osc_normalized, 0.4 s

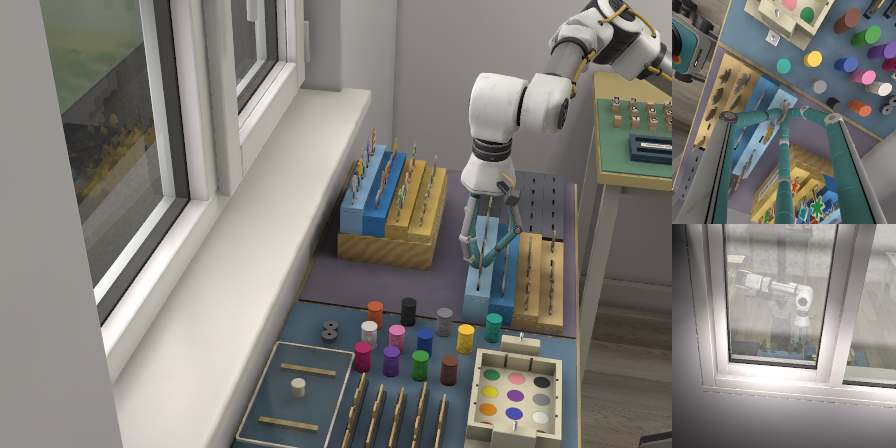R 598 185 94, 0 0 -100, 99 10 0, 0, tips 0 -8 199, 5 3 199, -3 3 200. Base. Camera 453 1395 937, 26 -80 -54, -95 -31 0

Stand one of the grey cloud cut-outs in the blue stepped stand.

[-0.003, -0.011, -0.080, 0.057, -0.039, -0.027, 0.87, 0.000, 0.000, 0.000, 0.000, 0.000, 0.000, 0.000, 0.000, 0.000, 0.000, 0.000, 0.000]
